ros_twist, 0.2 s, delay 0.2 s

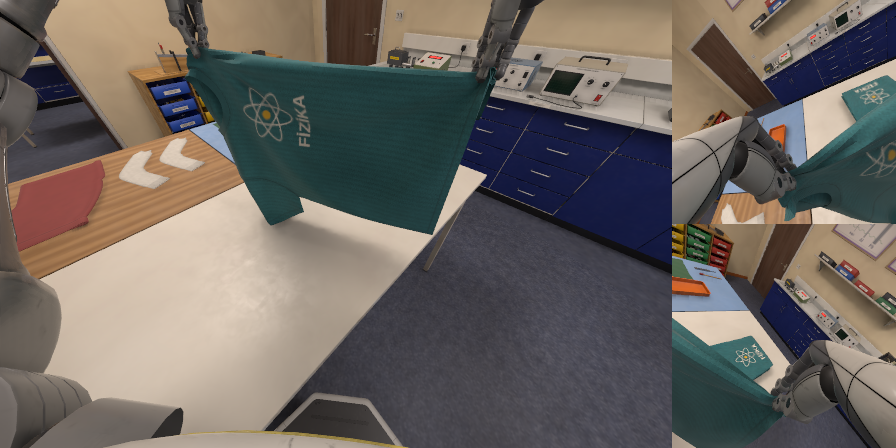R 615 -198 1284, 0 0 -100, 97 -24 0, 0, tips 17 42 135, 26 54 136, 4 54 135, -11 51 132. L 761 391 1284, 0 0 -100, -97 24 0, 0, tips 16 -38 134, 26 -54 136, 7 -55 137, -11 -52 132. Base. Head 6 46. Camera 137 9 1378, 69 7 -72, 10 -100 0

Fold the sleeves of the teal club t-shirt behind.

right_twist: {linear: {x: 0.137, y: -0.103, z: 0.067}, angular: {x: 0.00, y: 0.00, z: 0.23}}
right_gripper: {position: 0.000}
right_thumb: {thumb_x: 0.000, thumb_y: 0.000, thumb_z: 0.000}
right_index: {index_x: 0.000, index_y: 0.000, index_z: 0.000}
right_middle: {middle_x: 0.000, middle_y: 0.000, middle_z: 0.000}
right_ring: {ring_x: 0.000, ring_y: 0.000, ring_z: 0.000}
left_twist: {linear: {x: 0.007, y: -0.080, z: 0.072}, angular: {x: 0.03, y: 0.02, z: 0.18}}
left_gripper: {position: 0.000}
left_thumb: {thumb_x: 0.000, thumb_y: 0.000, thumb_z: 0.000}
left_index: {index_x: 0.000, index_y: 0.000, index_z: 0.000}
left_middle: {middle_x: 0.001, middle_y: 0.005, middle_z: -0.001}
left_ring: {ring_x: 0.000, ring_y: 0.000, ring_z: 0.000}
cmd_vel: {linear: {x: 0.000, y: 0.000}, angular: {z: 0.00}}
head: {pan: 0.00, tilt: 0.00}
